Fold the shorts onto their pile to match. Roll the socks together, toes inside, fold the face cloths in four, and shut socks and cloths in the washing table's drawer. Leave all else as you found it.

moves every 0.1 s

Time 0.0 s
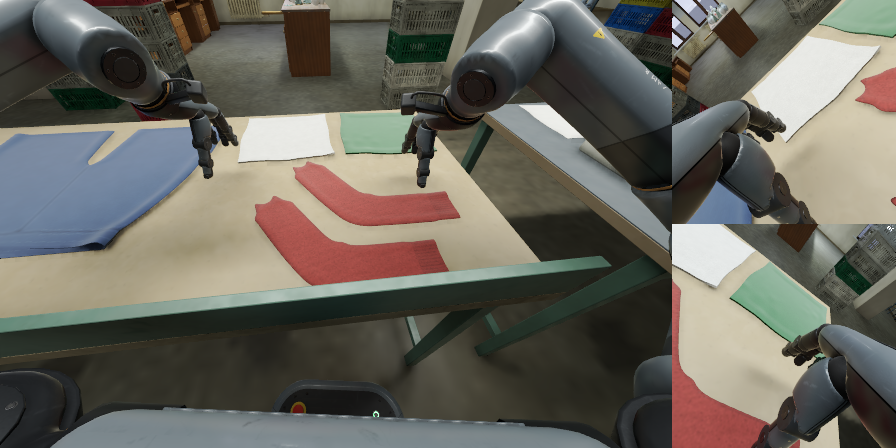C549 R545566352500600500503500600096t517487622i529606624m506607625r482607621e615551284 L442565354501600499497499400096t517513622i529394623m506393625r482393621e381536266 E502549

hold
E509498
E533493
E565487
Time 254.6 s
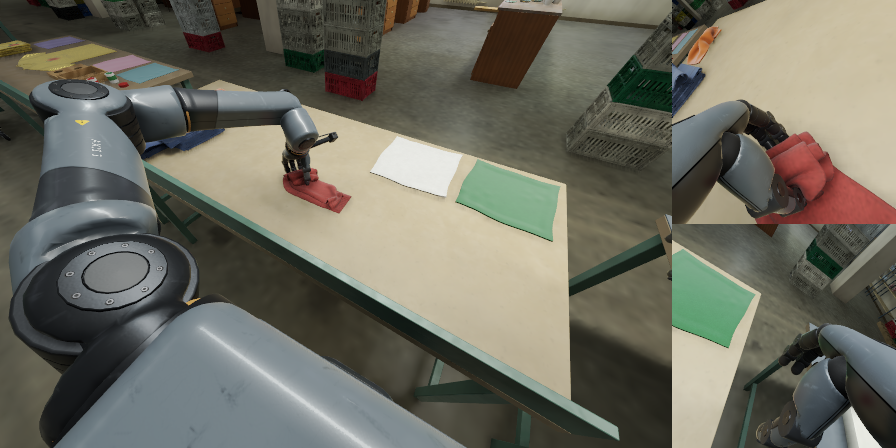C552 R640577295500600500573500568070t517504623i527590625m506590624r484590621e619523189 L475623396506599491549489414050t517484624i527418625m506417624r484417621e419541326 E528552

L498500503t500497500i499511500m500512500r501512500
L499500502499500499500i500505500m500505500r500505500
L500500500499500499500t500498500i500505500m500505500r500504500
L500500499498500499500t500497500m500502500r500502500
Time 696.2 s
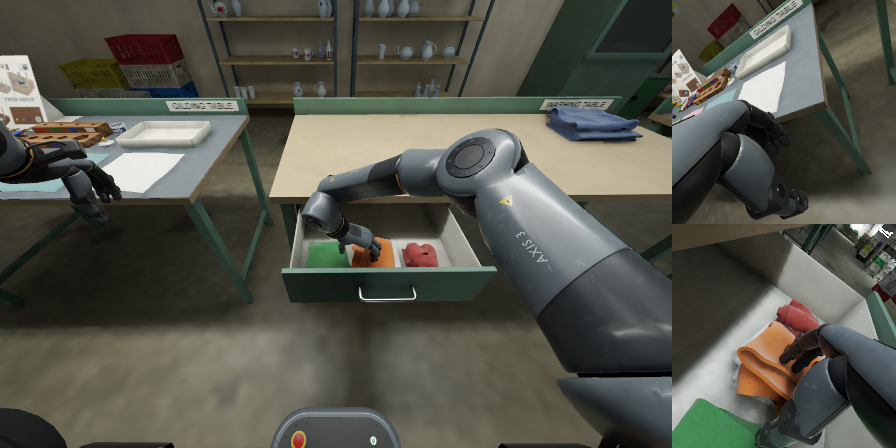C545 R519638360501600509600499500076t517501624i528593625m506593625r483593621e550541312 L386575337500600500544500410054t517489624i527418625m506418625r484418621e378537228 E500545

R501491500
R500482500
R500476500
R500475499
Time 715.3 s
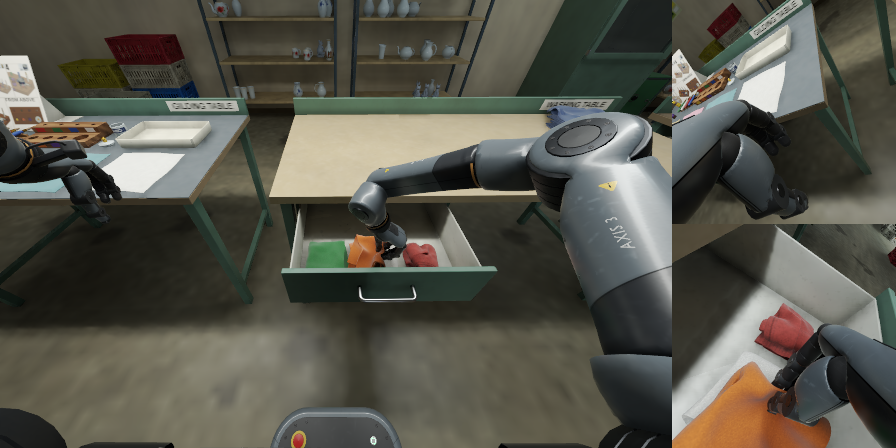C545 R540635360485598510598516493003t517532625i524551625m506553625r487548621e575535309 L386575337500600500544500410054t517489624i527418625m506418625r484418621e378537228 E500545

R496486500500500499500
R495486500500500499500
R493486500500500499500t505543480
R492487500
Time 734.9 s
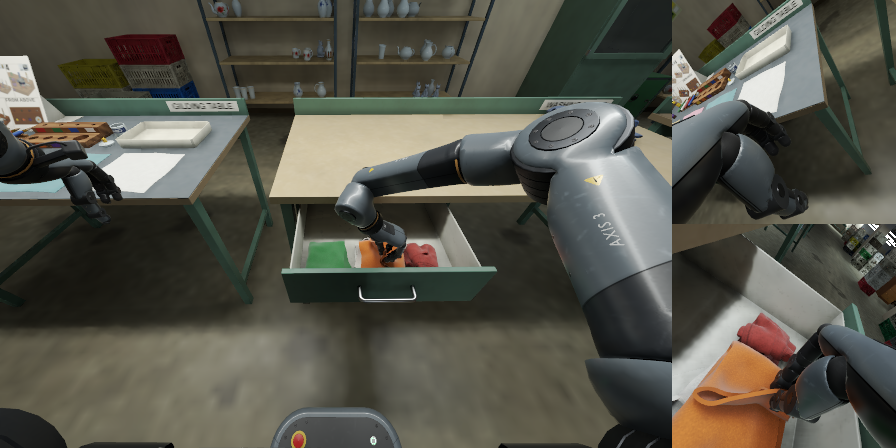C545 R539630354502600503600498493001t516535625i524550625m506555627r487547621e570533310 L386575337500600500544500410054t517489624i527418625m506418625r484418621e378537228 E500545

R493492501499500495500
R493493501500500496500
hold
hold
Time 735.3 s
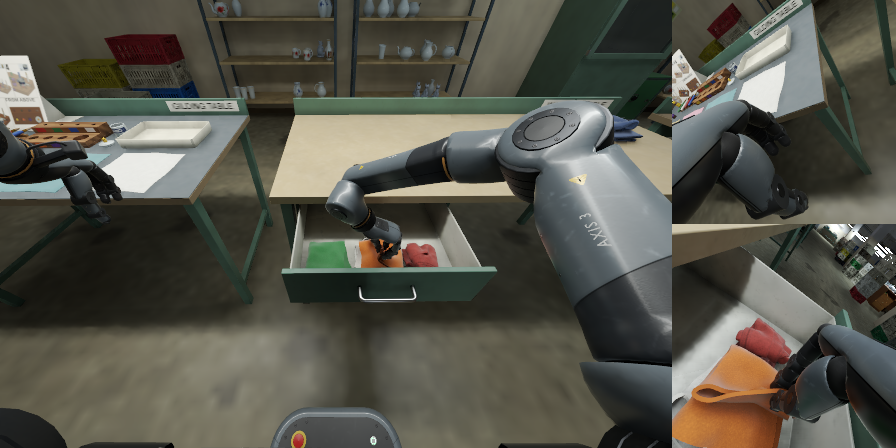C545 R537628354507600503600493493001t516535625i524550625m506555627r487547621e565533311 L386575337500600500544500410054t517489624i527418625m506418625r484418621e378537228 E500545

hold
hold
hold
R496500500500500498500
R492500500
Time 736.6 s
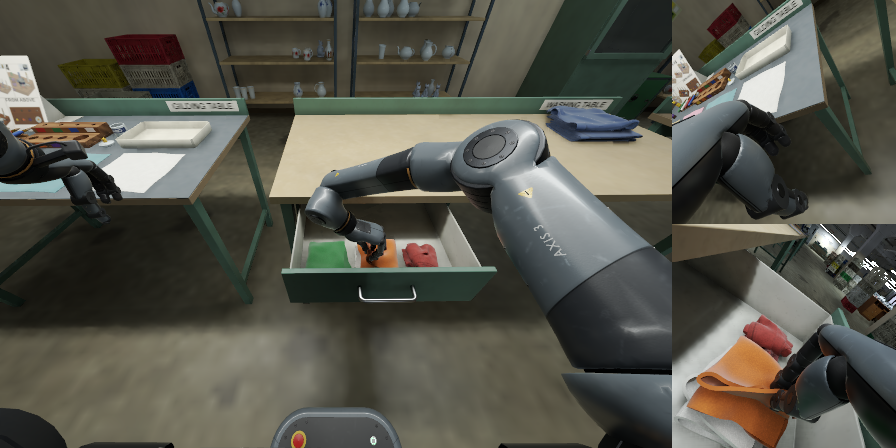C545 R528630355515599502599485493001t516535625i524550625m506555627r487547621e553538312 L386575337500600500544500410054t517489624i527418625m506418625r484418621e378537228 E500545

R492507501500500498500
R492508501
R493507501
R495507500500500499500
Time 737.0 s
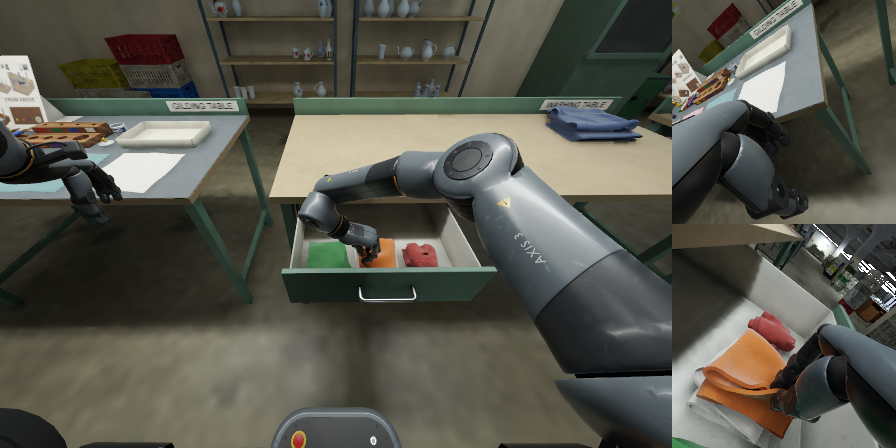C545 R525633355517599502598483493001t516535625i524550625m506555627r487547621e549542312 L386575337500600500544500410054t517489624i527418625m506418625r484418621e378537228 E500545

hold
R499501500
hold
hold
R499501500500500501500t506540480i498478489r500501500
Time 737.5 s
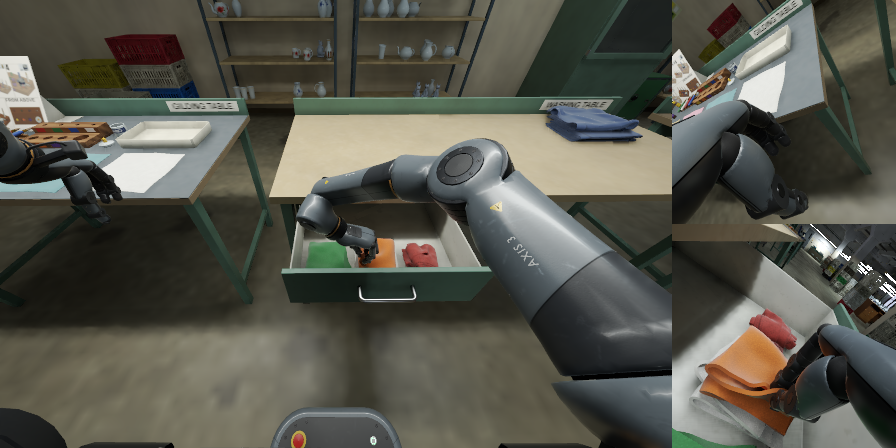C545 R524634355518598502598482493001t516536625i524550625m506555627r487547621e548544312 L386575337500600500544500410054t517489624i527418625m506418625r484418621e378537228 E500545

R497503500500500502500t504526488i499490495m500494495r499509501
R497504500500500502500t502499498i501512501m500511498r498524502
R497503500500500502500t501478500i503528500m500522500r497531500
R496503500500500502500t501472500i503530499m500525499r498522499
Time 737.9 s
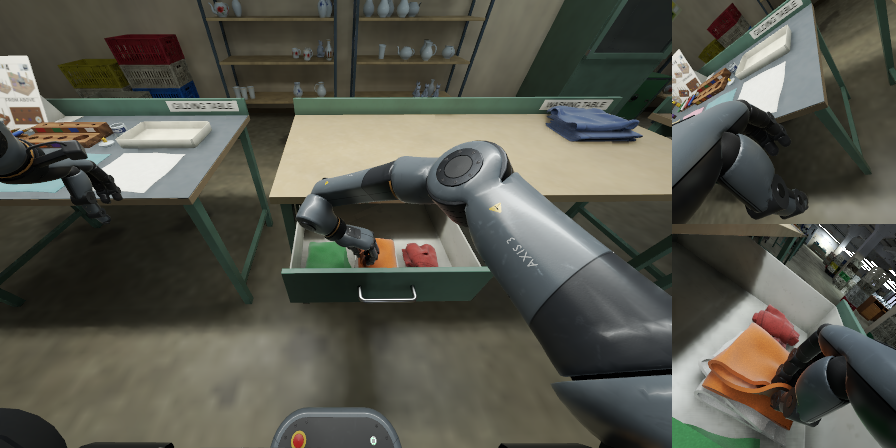C545 R523636355515599502599485493014t517533623i525561626m506565625r486568623e548544312 L386575337500600500544500410054t517489624i527418625m506418625r484418621e378537228 E500545

R496503500500500502500i502521499m500518499r499509498
R496502500501500503500t500490499m500507498r499506499
R496500500501500504500t500498500
R496499500500500504500
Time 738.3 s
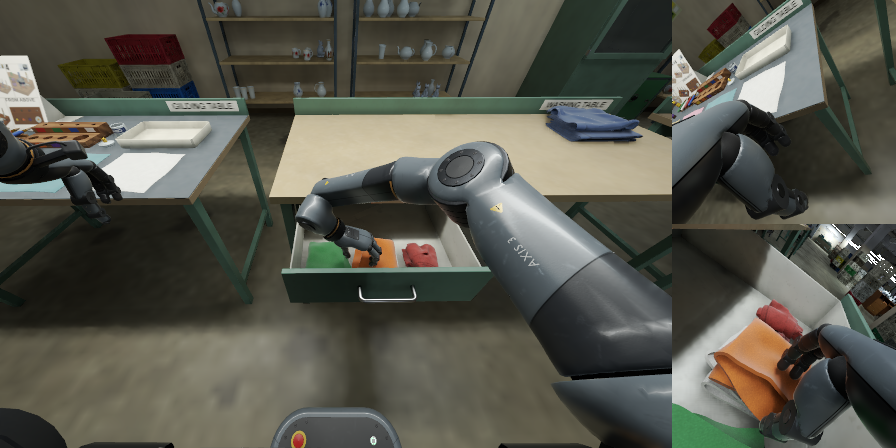C545 R521637355511599503599489493055t517511623i527582625m506582624r484581621e548544312 L386575337500600500544500410054t517489624i527418625m506418625r484418621e378537228 E500545

R496499500500500505500
R496500500500500505500
R496500501500500504500
R496500501500500503500
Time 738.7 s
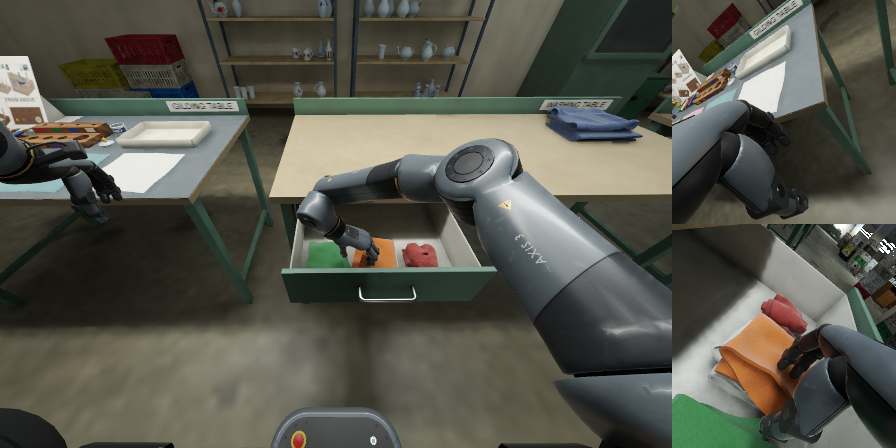C545 R518637355504600503600496493055t517511624i527582625m506582624r484582621e550544313 L386575337500600500544500410054t517489624i527418625m506418625r484418621e378537228 E500545

R496499500
R496498500
R496498500
R497498500500500501500
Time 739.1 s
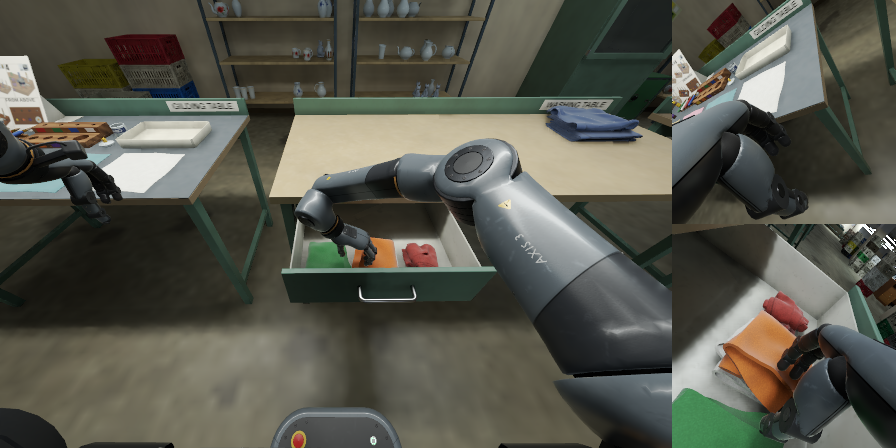C545 R517636356503600503600497493055t517511624i527582625m506582624r484582621e550544313 L386575337500600500544500410054t517489624i527418625m506418625r484418621e378537228 E500545

R497498500
R498492500501499500500
R499486500
R501484500501499499500
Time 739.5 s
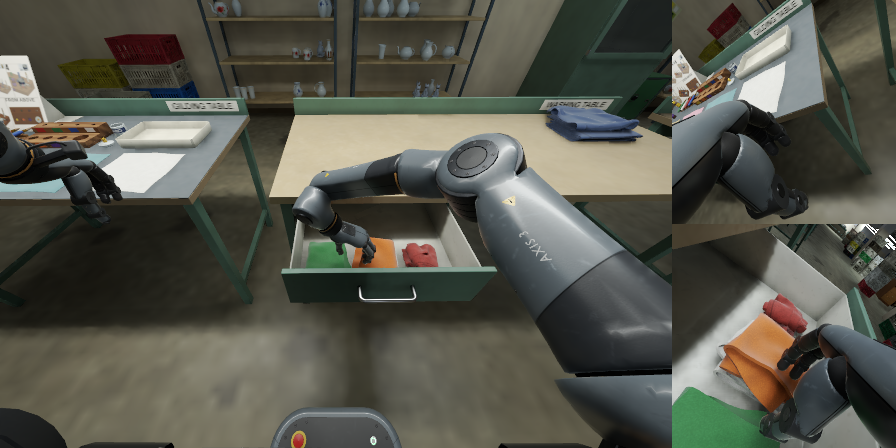C545 R516634355502600504600498494055t517511624i527582625m506582624r484582621e550541312 L386575337500600500544500410054t517489624i527418625m506418625r484418621e378537228 E500545

R501484500501498499500
R501484500
R501484500500499499500e499487498
R501483501500498498500
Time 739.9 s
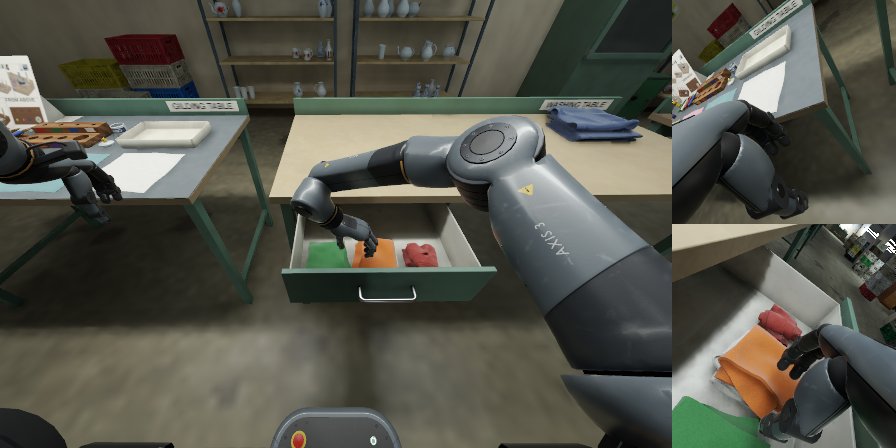C545 R516626356503600505600497496055t517511624i527582625m506582624r484582621e551536312 L386575337500600500544500410054t517489624i527418625m506418625r484418621e378537228 E500545

R502482501501498498500
R503481501501498499500
R503481501500498499500
R502481501500498498500
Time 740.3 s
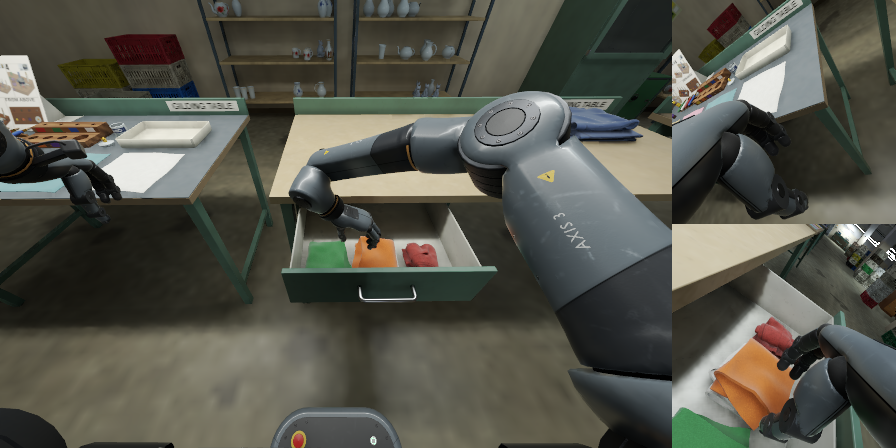C545 R517617356505600506600495499055t517511624i527582625m506582624r484582621e552530310 L386575337500600500544500410054t517489624i527418625m506418625r484418621e378537228 E500545

R502483501501498498500
R501489500
R501496500
hold
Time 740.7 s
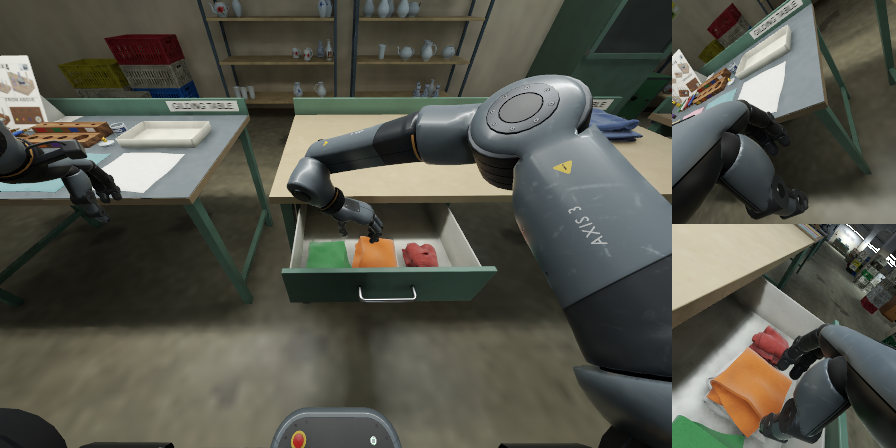C545 R518612356507600507600493501055t517511624i527582625m506582624r484582621e553527310 L386575337500600500544500410054t517489624i527418625m506418625r484418621e378537228 E500545

hold
R496491491500495499500
R493483482501490497500
R491480477502488496500
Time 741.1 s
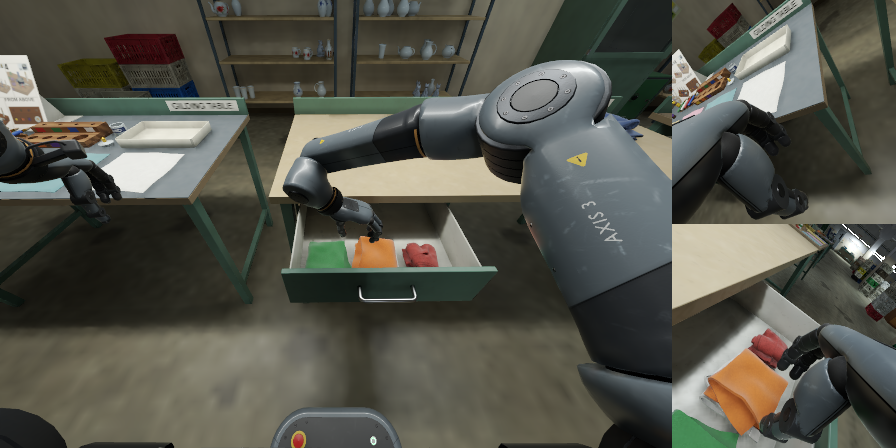C545 R516609353508599508599491509055t517511624i527582625m506582624r484582621e553523308 L386575337500600500544500410054t517489624i527418625m506418625r484418621e378537228 E500545

R489482475501488496500
R487488473501487496500
R485495472502486495500
R483499471503486494500
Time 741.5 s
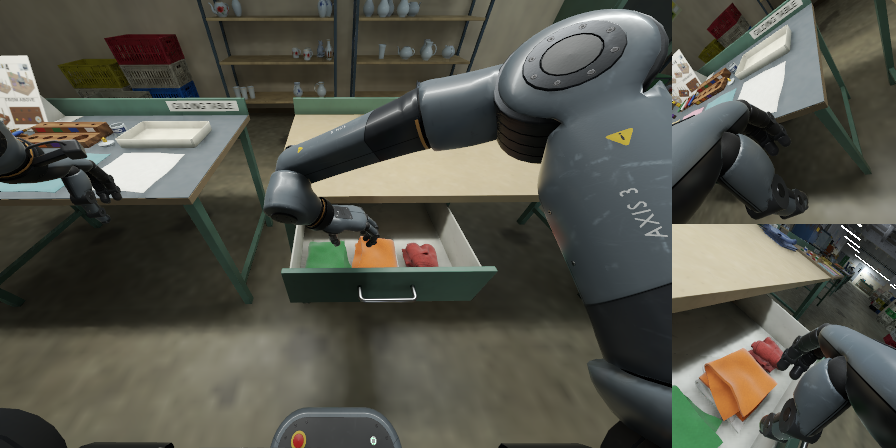C545 R511603341512598514595484528055t517511624i527582625m506582624r484582621e551515305 L386575337500600500544500410054t517489624i527418625m506418625r484418621e378537228 E500545

R482500469503487494500
R481501469503487495500
R480503470503487495500
R480504470503487495500
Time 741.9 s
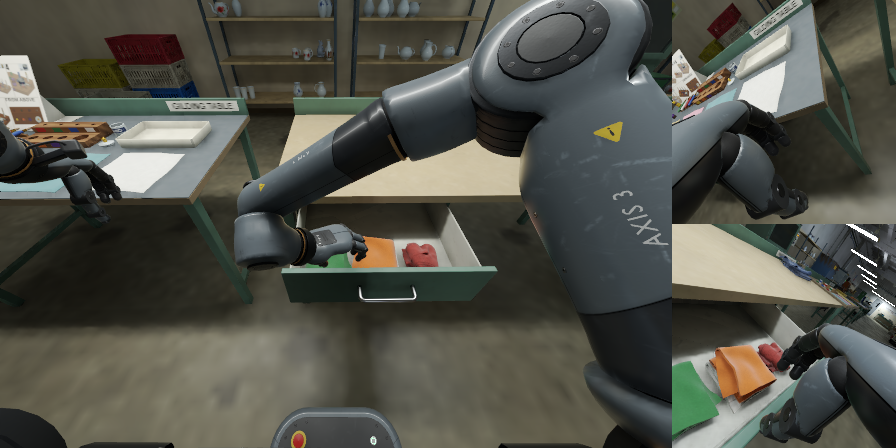C545 R502604328517596522585475545055t517511624i527582625m506582624r484582621e541513302 L386575337500600500544500410054t517489624i527418625m506418625r484418621e378537228 E500545

R480505471503488495500
R480506473502489495500
R483506477502490496500
R490504486501494498500
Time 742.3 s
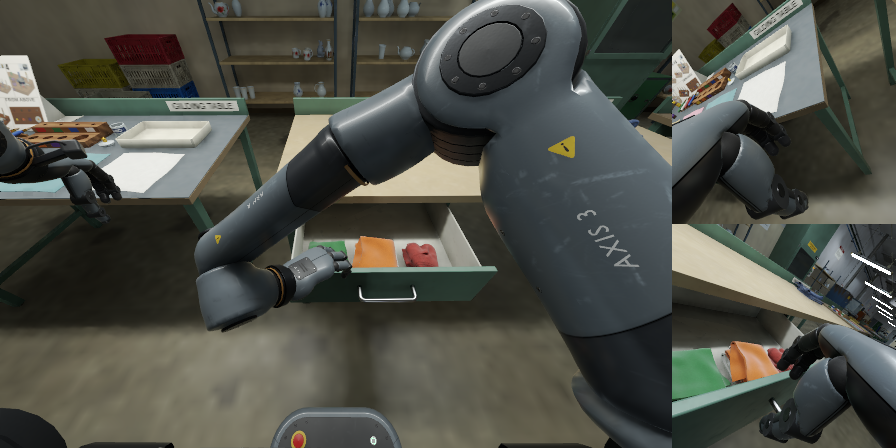C545 R494606317520594529574466558055t517511624i527582625m506582624r484582621e530514299 L386575337500600500544500410054t517489624i527418625m506418625r484418621e379537228 E500545

hold
hold
hold
R500500500
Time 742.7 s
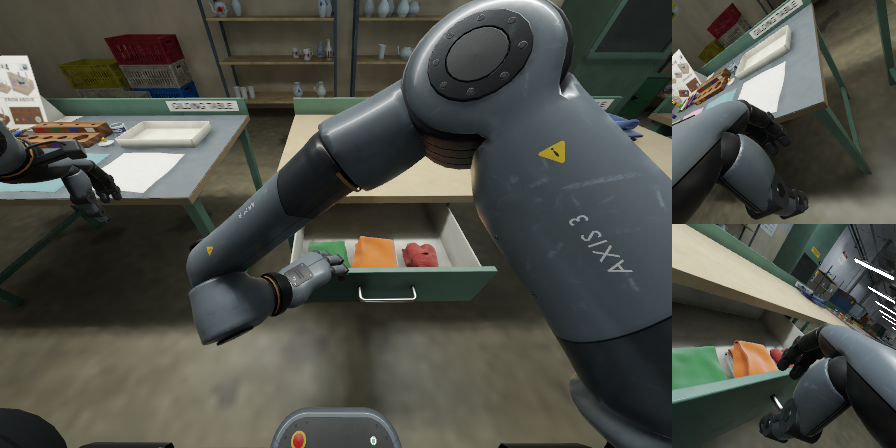C545 R493606315520594529573466559055t517511624i527582625m506582624r484582621e529514298 L386575337500600500544500410054t517489624i527418625m506418625r484418621e378537228 E500545

Re502504503
Re506510508
R500500500e508514510
R501507495502497498500e496510503
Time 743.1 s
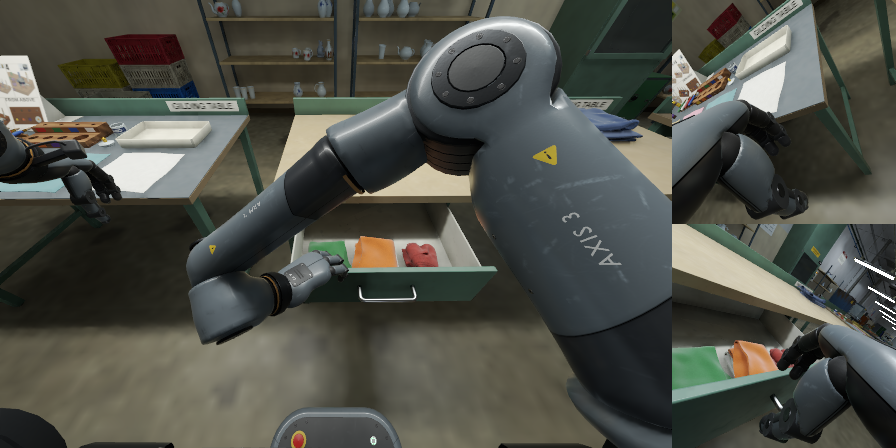C545 R493606315520594529573466559055t517511624i527582625m506582624r484582621e531517301 L386575337500600500544500410054t517489624i527418625m506418625r484418621e378537228 E500545

R502517490504494496500e484507497
R503523487505492495500e480512496
R503526488505491495500e485523502
R503529491504491496500e487530504
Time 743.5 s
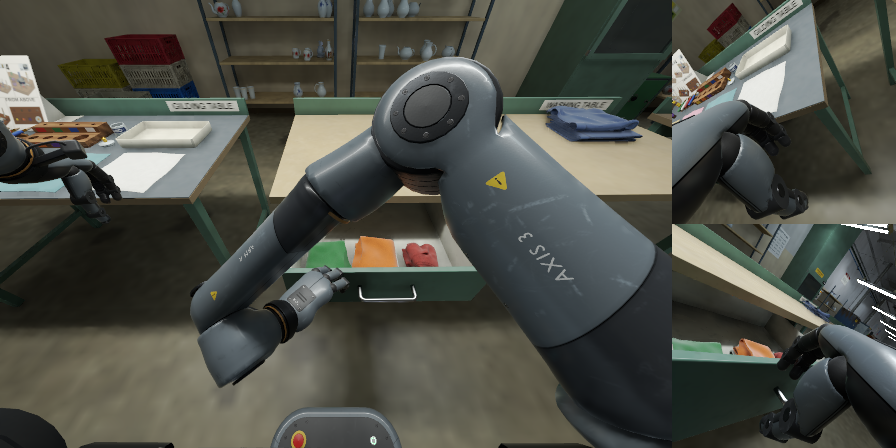C545 R494614312522590537565458563055t517511624i527582625m506582624r484582621e524524301 L386575337500600500544500410054t517489624i527418625m506418625r484418621e379537228 E500545

R502531495504492496500e491534506
R501531498504494497500e497540508
R501531499503496498500e500541507
R501530501502497499500e503540506
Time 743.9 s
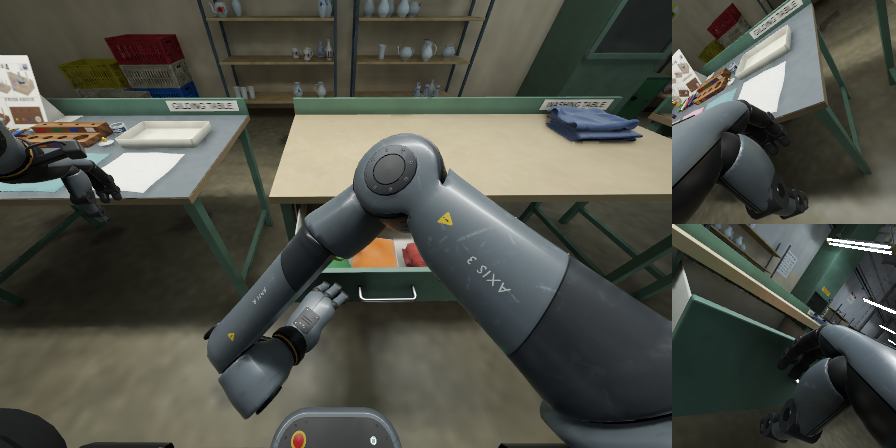C545 R495627310523587544556451567055t517511624i527582625m506582624r484582621e522540303 L386575337500600500544500410054t517489624i527418625m506418625r484418621e378537228 E500545

R501530502502497499500e506539505 Le500500501
R501528504502497499500e506534503
R500525505502498499500e504530500
R500516503e503517500
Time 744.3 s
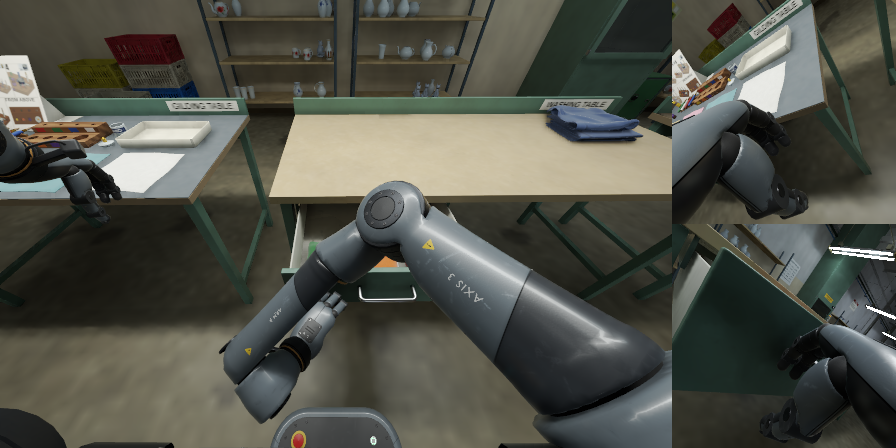C545 R495642312524584548552447567055t517511624i527582625m506582624r484582621e524556305 L386575337500600500544500410054t517489624i527418625m506418625r484418621e378537228 E500545

Re501505500
R500500500500499500500
hold
hold
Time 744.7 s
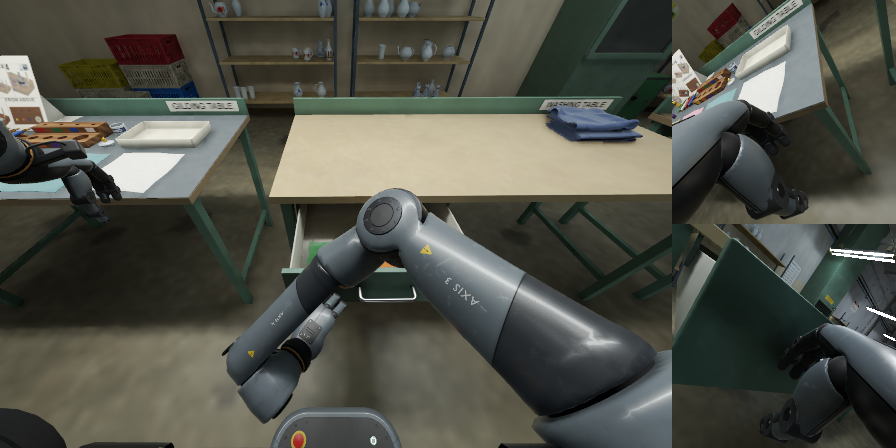C545 R495643312524584548551447568055t517511624i527582625m506582624r484582621e524557305 L386575337500600500544500410054t517489624i527418625m506418625r484418621e378537228 E500545

R500500504
R500501510e507503503
R500501513e512506505
R500501514e512505505
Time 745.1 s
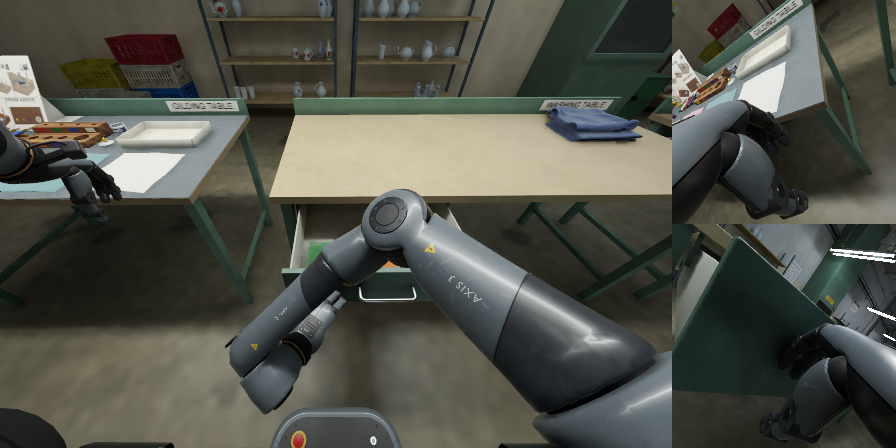C545 R495643316524584548551447568055t517511624i527582625m506582624r484582621e527558306 L386575337500600500544500410054t517489624i527418625m506418625r484418621e378537228 E500545

R500501514e508504503
R500501516
R500501517501499500500e500493501
R500501519e498493500
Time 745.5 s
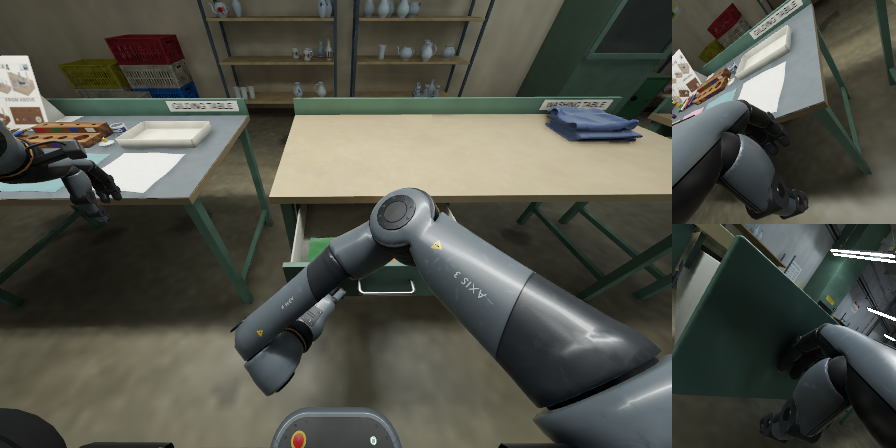C545 R495644322524584549550446568054t517511624i527580625m506582624r484582621e529558307 L386575337500600500544500410054t517489624i527418625m506418625r484418621e378537228 E500545

R500501518i500503500e501495501
R500501518500499499500e498492500
R500501519501499499500e496493499
R500501520501499500500i500504500
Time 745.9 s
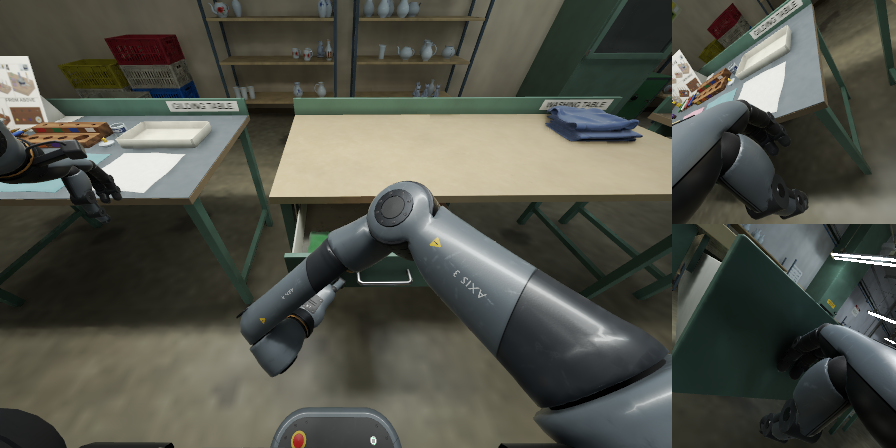C545 R495644330524583550549445567054t517511624i527580625m506582624r484582621e528555307 L386575337500600500544500410054t517489624i527418625m506418625r484418621e378537228 E500545

R500500519
R500500520500499499500
R500500520501498499500i500504500
R500501520i500505500
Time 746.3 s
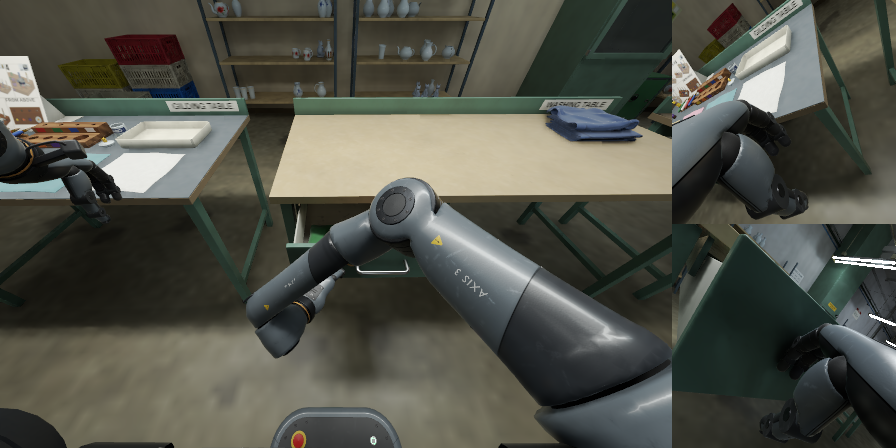C545 R495644338524583551548444568054t517511624i527581625m506582624r484582621e528554307 L386575337500600500544500410054t517489624i527418625m506418625r484418621e378537228 E500545

R500501520501499500500
R500500520501499500500
R500500520501499499500
R500500520
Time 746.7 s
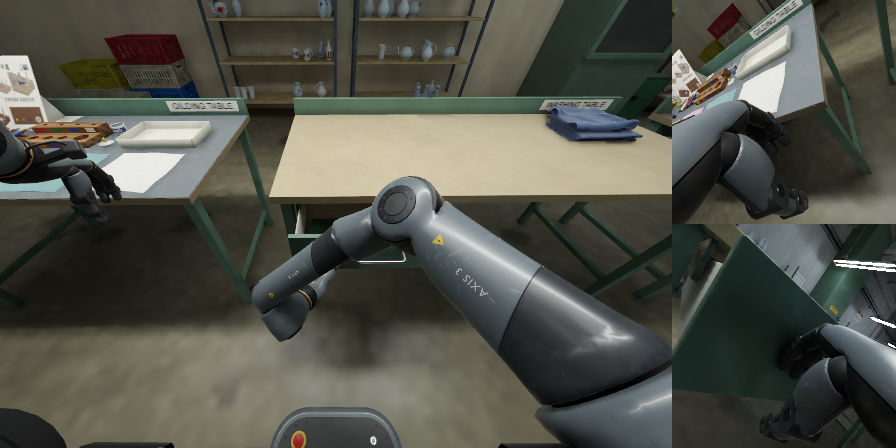C545 R495644346524582553547443568054t517511624i527581625m506582624r484582621e529554307 L386575337500600500544500410054t517489624i527418625m506418625r484418621e378537228 E500545

R500500519501499500500
R500500519501498500500
R500500519i500505501
R500501519500499499500e506507502
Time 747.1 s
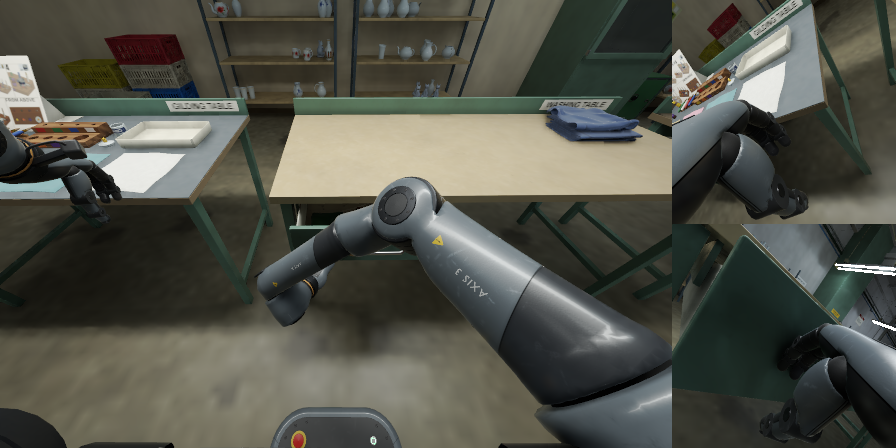C545 R495644354523581554545442568054t517511624i527582625m506582624r484582621e529554307 L386575337500600500544500410054t517489624i527418625m506418625r484418621e378537228 E500545

R500501519501499499500e507508502
R500500519501499500500
R500500519501499500500
R500500518i500504499
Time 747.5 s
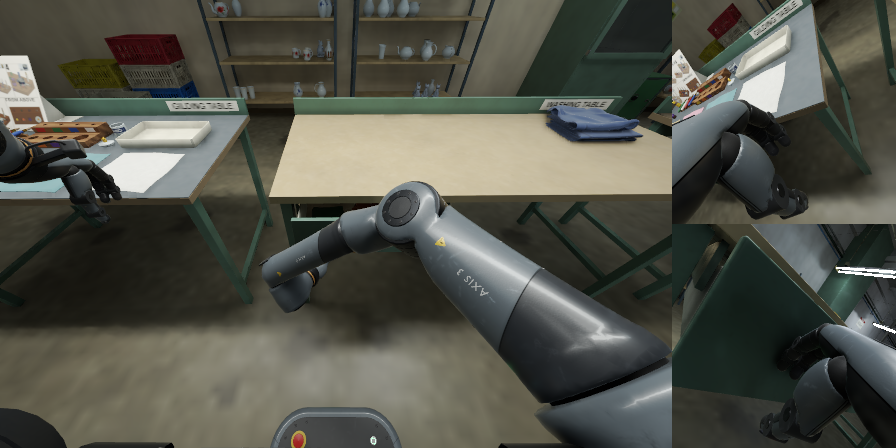C545 R495644363523580555544441567055t517511624i527582625m506582624r484582621e531557308 L386575337500600500544500410054t517489624i527418625m506418625r484418621e378537228 E500545

R500500517501498499500
R500500517
R500500517
R500501516500499500500
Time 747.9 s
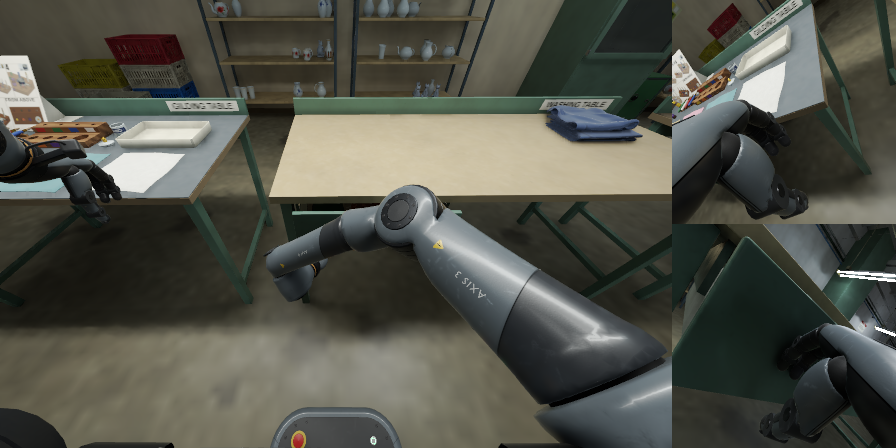C545 R495644369523579556542440568054t517511624i527582625m506582624r484582621e531558308 L386575337500600500544500410054t517489624i527418625m506418625r484418621e378537228 E500545

R501501515501499500500
R501500514501499500500
R500500514
R500500514500499500500
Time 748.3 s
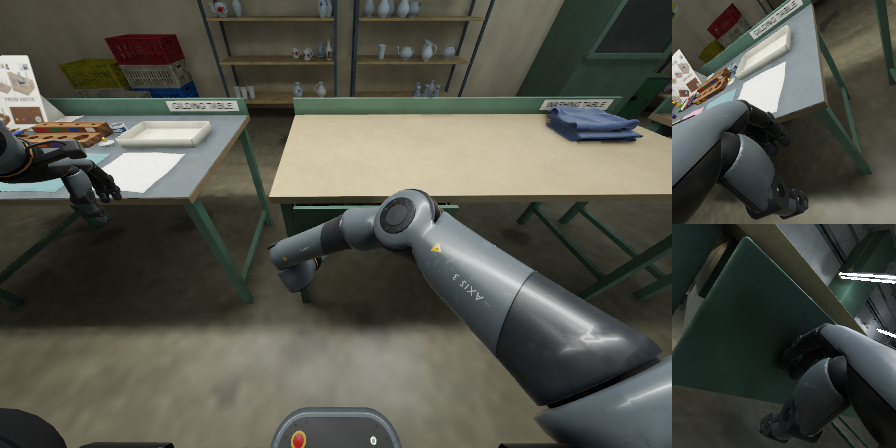C545 R496645376523579557541439567055t517511624i527582624m506582624r484582621e531560307 L386575337500600500544500410054t517489624i527418625m506418625r484418621e378537228 E500545

R500500509
hold
Ri500503500
hold
hold
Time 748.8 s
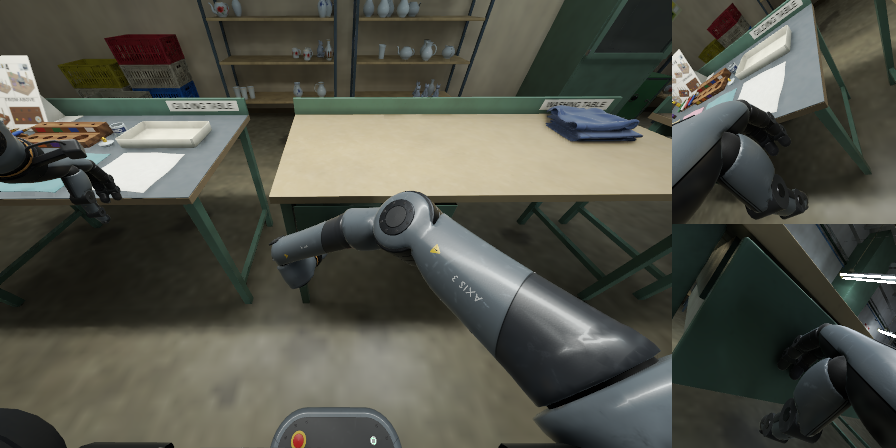C545 R495645379522579557541439568055t517511624i527583624m506582624r484582621e531560307 L386575337500600500544500410054t517489624i527418625m506418625r484418621e378537228 E500545

R501500503
R500500505i500502501
R500500507
R500500507
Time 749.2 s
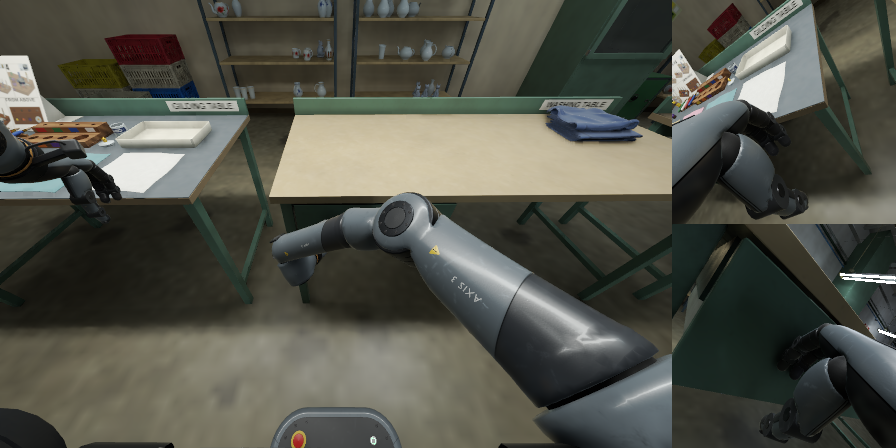C545 R495644381522579558541439568054t517511624i527582625m506582624r484582621e530561307 L386575337500600500544500410054t517489624i527418625m506418625r484418621e378537228 E500545

R500501507i500502500
R500501507
R500501505
hold
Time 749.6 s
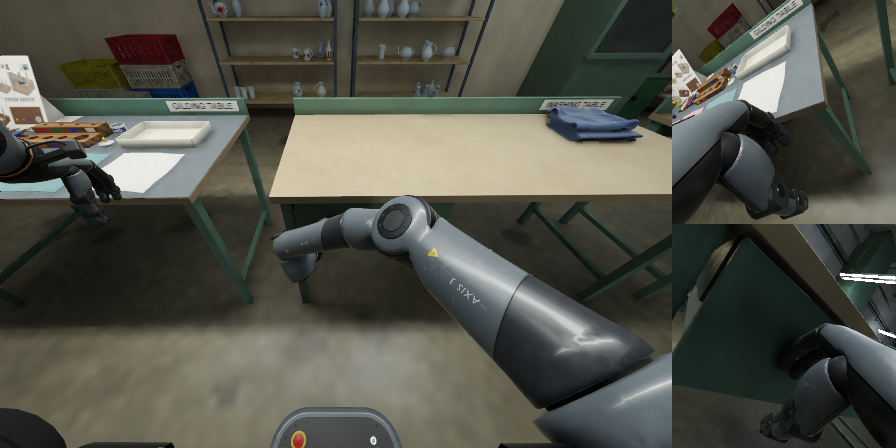C545 R495644383523579558541439568054t517511624i527582625m506582624r484582621e530562307 L386575337500600500544500410054t517489624i527418625m506418625r484418621e378537228 E500545

hold
R500500503
R500500505e503506501
R500500504i500503499
Ri500504499
